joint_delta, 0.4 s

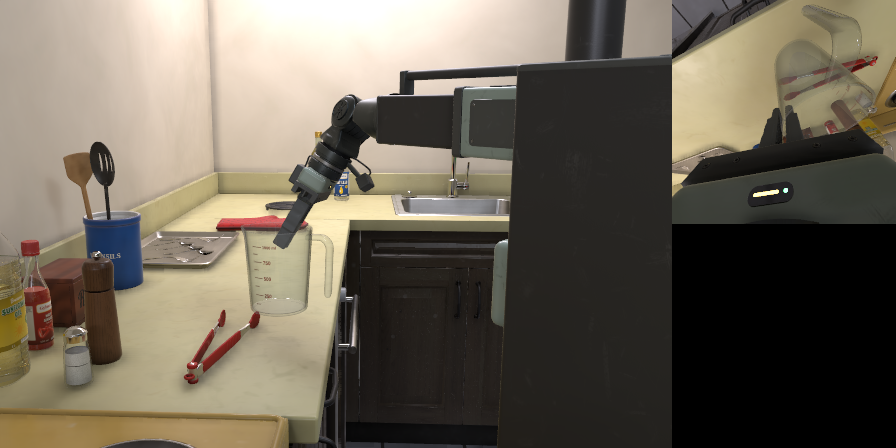R joints -85 151 24 -71 136, 17 762 164, -36 36 -86, -80 -59 8, 8. Torso joints 795. Camera -654 -128 410, 66 73 -19, 74 -67 0

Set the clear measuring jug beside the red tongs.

R487465516478456492
